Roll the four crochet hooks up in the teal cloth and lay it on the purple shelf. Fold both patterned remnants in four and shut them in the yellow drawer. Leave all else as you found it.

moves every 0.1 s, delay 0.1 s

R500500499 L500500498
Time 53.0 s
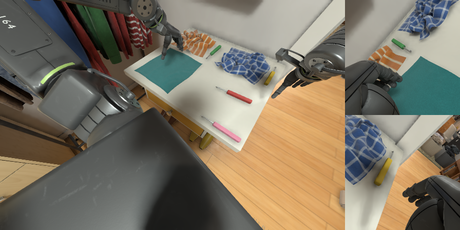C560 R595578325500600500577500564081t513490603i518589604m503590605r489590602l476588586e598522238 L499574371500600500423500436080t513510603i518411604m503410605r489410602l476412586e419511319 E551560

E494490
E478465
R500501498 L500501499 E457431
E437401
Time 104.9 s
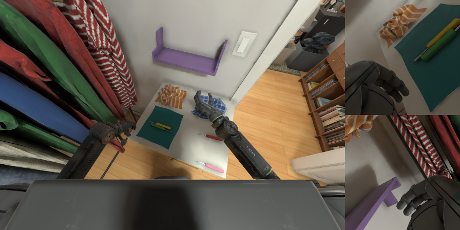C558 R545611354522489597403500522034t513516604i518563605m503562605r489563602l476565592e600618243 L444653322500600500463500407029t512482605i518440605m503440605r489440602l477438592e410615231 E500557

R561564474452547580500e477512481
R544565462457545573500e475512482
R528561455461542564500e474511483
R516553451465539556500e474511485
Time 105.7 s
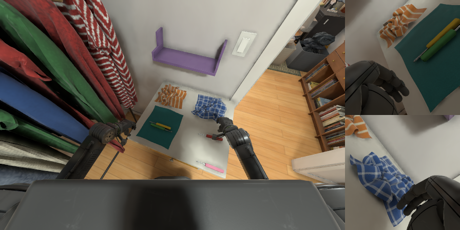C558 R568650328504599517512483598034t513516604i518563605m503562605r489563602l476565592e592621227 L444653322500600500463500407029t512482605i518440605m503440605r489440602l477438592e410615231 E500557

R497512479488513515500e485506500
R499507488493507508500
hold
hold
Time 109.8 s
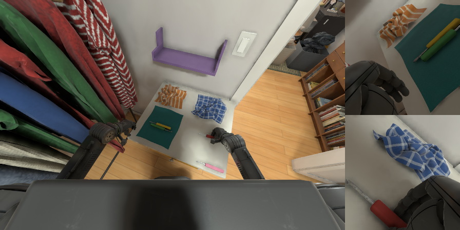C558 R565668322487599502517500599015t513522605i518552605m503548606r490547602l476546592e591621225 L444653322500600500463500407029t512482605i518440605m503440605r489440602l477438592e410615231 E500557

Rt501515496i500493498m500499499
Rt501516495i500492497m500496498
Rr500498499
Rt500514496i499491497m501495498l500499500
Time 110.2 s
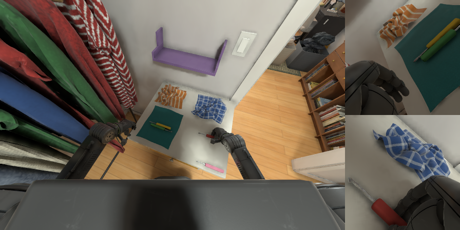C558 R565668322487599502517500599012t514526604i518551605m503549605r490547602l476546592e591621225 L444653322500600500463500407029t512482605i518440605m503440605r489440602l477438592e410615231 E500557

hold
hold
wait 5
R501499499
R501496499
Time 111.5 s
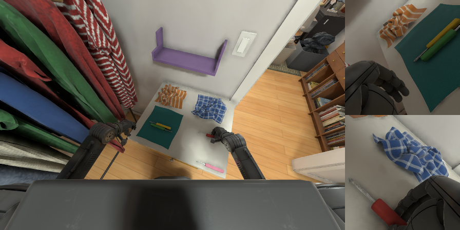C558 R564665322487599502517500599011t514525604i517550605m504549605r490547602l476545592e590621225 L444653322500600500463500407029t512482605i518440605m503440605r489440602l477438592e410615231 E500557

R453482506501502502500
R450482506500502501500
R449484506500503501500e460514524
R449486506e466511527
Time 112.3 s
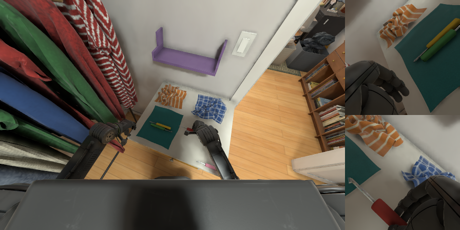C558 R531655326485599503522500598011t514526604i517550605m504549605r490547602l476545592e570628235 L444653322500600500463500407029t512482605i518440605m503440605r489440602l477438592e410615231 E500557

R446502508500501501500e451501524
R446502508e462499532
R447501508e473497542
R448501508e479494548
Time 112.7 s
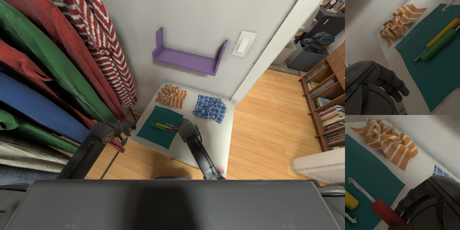C558 R512655329485599503523501597011t514526604i517550605m504549605r490547602l476545592e558629242 L444653322500600500463500407029t512482605i518440605m503440605r489440602l477438592e411615231 E500557

R451503508500501500500e474492545
R454504508t499514495e468490539
R462507508e470489534
R471509508500500501500e476489531
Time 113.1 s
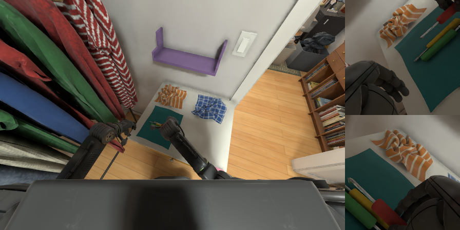C558 R493656332485599503524500597011t513526604i517550605m504549605r490547602l476545592e552628255 L444653322500600500463500407029t512482605i518440605m503440605r489440602l477438592e410615231 E500557

R481510507e481490527
R487508505e483491522
R493505502e485493515
hold
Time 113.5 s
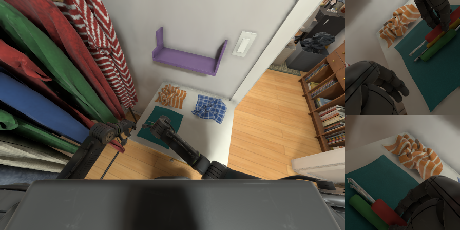C558 R484659335485599503524500597011t513526604i517550605m504549605r490547602l476545592e549625263 L444653321500600500463500407029t512482605i518440605m503440605r489440602l477438592e411615231 E500557

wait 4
R502500499
hold
hold
hold
R502502500
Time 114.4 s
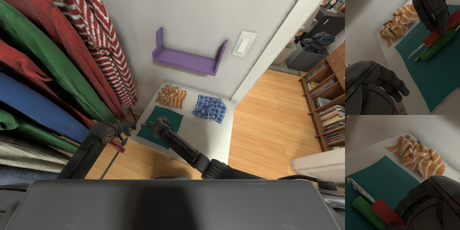C558 R483659335485599503524500597011t513526604i517550605m504549605r490547602l476545592e549625264 L444653322500600500463500407029t512482605i518440605m503440605r489440602l477438592e411615231 E500557

R502504500500500499500e490494512
R502506501e491493516
R502508501499499498500e492492517
R502508502e491493516
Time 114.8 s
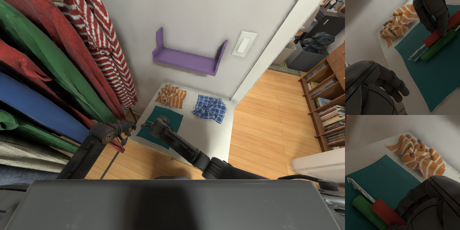C558 R483661336486599503524500597011t513526604i517550605m504549605r490547602l476545592e550625266 L444653322500600500463500407029t512482605i518440605m503440605r489440602l477438592e411615231 E500557

R501508501499499499500e490493515
R501507500e490493514
R502507499e491493513
R502506499e491494512
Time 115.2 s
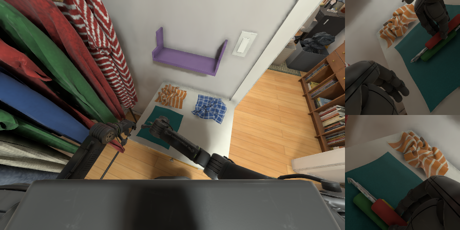C558 R483664336487599502523501597011t513526604i517550605m504549605r490547602l476545592e552623270 L444653322500600500463501407029t512482605i518440605m503440605r489440602l477438592e411615231 E500557

Re490494512
hold
hold
R502501499
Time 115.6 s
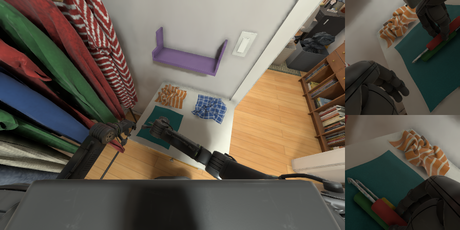C558 R483664336487599502523501597011t513526604i517550605m504549605r490547602l476545592e553623271 L444653322500600500463500407029t512482605i518440605m503440605r489440602l477438592e411615231 E500557

hold
hold
hold
hold
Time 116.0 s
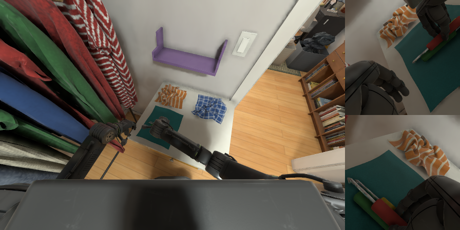C558 R484664336487599502523501597011t513526604i517550605m504549605r490547602l476545592e553623272 L444653322500600500463500407029t512482605i518440605m503440605r489440602l477438592e411615231 E500557

Rt499507498i500496499m500497499r500499500
Rt500501500i500499500m500499500r500499500e488494509
Rt500499500i500501500m500501500r500501500l500501500
Rt500499500i500502500m500502500r500502500l500502500
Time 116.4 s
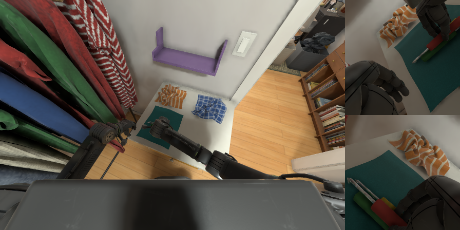C558 R484664337487599502523501597013t513524604i518551605m504549605r490547602l476545592e553623272 L444653322500600500463501407029t512482605i518440605m503440605r489440602l477438592e411615231 E500557

Rt500499500i500503500m500503500r500503500l500503500
Rt500498500i500503500m500503500r500503500l500504500
Rt500496500i500505500m500509500r500509500l500507500
Rt500497500m500510500r500509500l500510500
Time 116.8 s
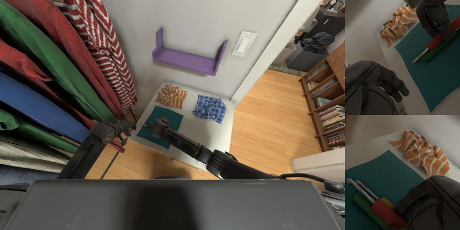C558 R484664337487599502523501597018t513522604i518554605m504552605r490550602l476549592e554622273 L444653322500600500463500407029t512482605i518440605m503440605r489440602l477438592e411615231 E500557

Rt500499500i500503500m500506500
Rm500501500l501507500
Ri500501500
Rm499499500e488494510
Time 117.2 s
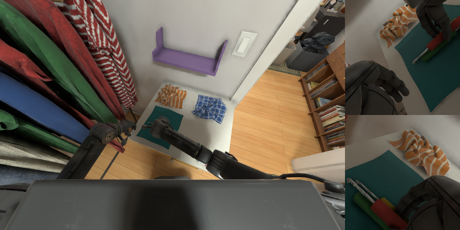C558 R484665337487599502523501597025t513520604i518558605m504559605r489558602l477559592e554622273 L444653322500600500463500407029t512482605i518440605m503440605r489440602l477438592e411615231 E500557

hold
hold
hold
R501500499m500500501
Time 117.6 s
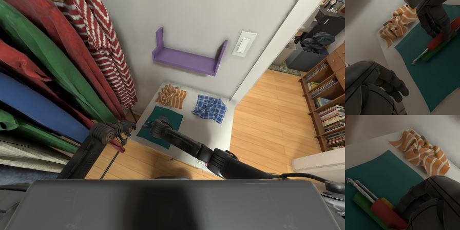C558 R484665336487599502523501597025t513520604i518558605m503558605r489558602l477560592e555622274 L444653322500600500463500407029t512482605i518440605m503440605r489440602l477438592e411615231 E500557

Rt499500500
hold
Rm501500500
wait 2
R502498499
R501495499
R500490499e478501494
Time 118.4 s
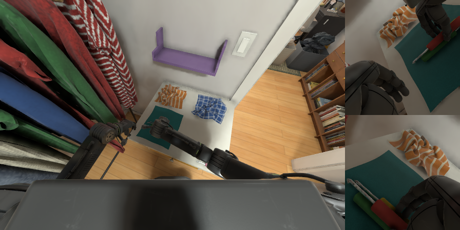C558 R483664336487599502523501597025t512520604i518558605m504558605r489558602l477560592e555621274 L444653322500600500463500407029t512482605i518440605m503440605r489440602l477438592e411615231 E500557

R502487498e470505480
R509483495e467509467
R517482492e469508462
R522484491e473506465
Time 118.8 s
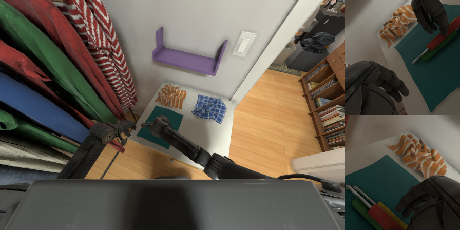C558 R484660336487599502523501597025t512520604i518558605m504558605r489558602l477560592e551624267 L444653321500600500463500407029t512482605i518440605m503440605r489440602l477438592e411615231 E500557

R521488492e477503473
R515494495e481500486
R508498497
hold
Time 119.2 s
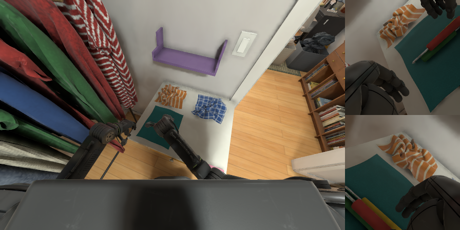C558 R490654334487599502523501597025t512520604i518558605m504558605r489558602l477560592e547627256 L444653322500600500463500407029t512482605i518440605m503440605r489440602l477438592e410615231 E500557

hold
hold
R509500493t500498500i500502500m499503500r500503500l500502500
R518501486e497501488
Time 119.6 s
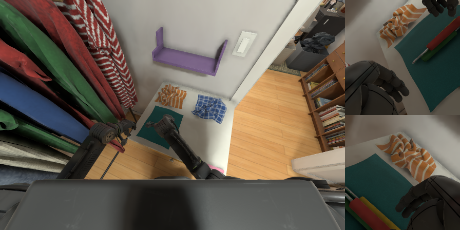C558 R491654334487599502523501597025t512520604i518558605m504558605r489559602l477560592e546627255 L444653322500600500463500407029t512482605i518440605m503440605r489440602l477438592e411615231 E500557

R530501477i500502500r500502500e504504476
R539501471m500501500e511505469
R544502467e518504467
R546502466500501500500e523502467
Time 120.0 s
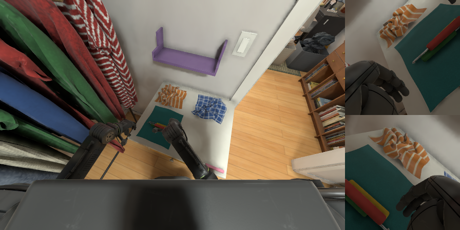C558 R501654326487599502523501597029t512519604i518560605m503561606r489561602l477562592e552629246 L444653322500600500463500407029t512482605i518440605m503440605r489440602l477438592e411615231 E500557

R546503465
R546503465500501500500
R547503465
R547502465500501500500
